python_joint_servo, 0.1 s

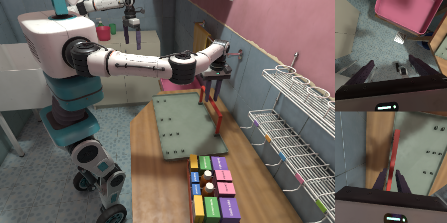R joints 89 52 -92 70 -90 87 138, 548 -402 133, 0 0 -100, -86 51 0, 33. L joints 96 44 -86 85 -86 98 -138, 521 257 226, 0 0 -100, 0 -100 0, 128. Torso joints 387. Base. Camera -160 -888 687, 52 60 -61, 76 -65 2
right.servo_j([1.547, 0.907, -1.598, 1.214, -1.569, 1.524, 2.414])
right.gripper.move(0.033)
left.servo_j([1.683, 0.761, -1.509, 1.485, -1.501, 1.716, -2.409])
left.gripper.move(0.128)
torso.move(0.387)
base.move(0.000, 0.000, 0.000)

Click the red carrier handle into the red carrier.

right.servo_j([1.533, 0.906, -1.600, 1.212, -1.572, 1.508, 2.412])
